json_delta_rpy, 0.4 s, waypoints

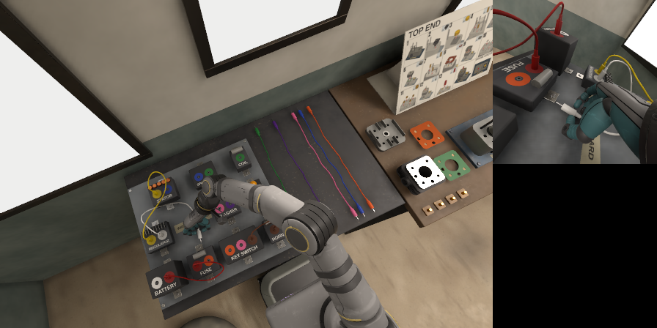R 468 273 16, -37 7 -93, 18 98 0, 9, tips 15 24 90, 15 55 91, 5 37 62. Base. Camera 282 130 901, 35 -11 -93, -45 -89 -6

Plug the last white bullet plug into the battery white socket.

{"arm": {"position": {"x": -0.9, "y": 0.5, "z": -6.5}, "thumb": {"thumb_x": 0.1, "thumb_y": -0.3, "thumb_z": 0.1}, "index": {"index_x": 0.0, "index_y": 0.1, "index_z": 0.1}, "middle": {"middle_x": -0.6, "middle_y": 0.3, "middle_z": -0.4}}, "base": {"forward": 0.0, "left": -0.1, "turn_left": 0.0}}
